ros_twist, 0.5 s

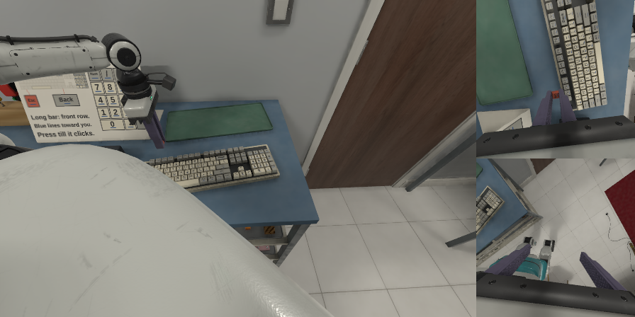R 314 -199 1265, 0 0 -100, 0 -100 0, 128. L 289 518 929, 0 0 -100, -67 -75 0, 17. Base. Head 41 49. Camera 128 52 1336, 50 43 -75, 66 -75 0

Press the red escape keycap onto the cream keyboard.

right_twist: {linear: {x: 0.000, y: -0.001, z: 0.000}, angular: {x: 0.00, y: 0.00, z: 0.00}}
right_gripper: {position: 0.128}
left_twist: {linear: {x: 0.001, y: -0.002, z: -0.001}, angular: {x: 0.00, y: 0.00, z: 0.00}}
left_gripper: {position: 0.009}
cmd_vel: {linear: {x: -0.081, y: -0.003}, angular: {z: 0.152}}
head: {pan: 0.00, tilt: 0.00}
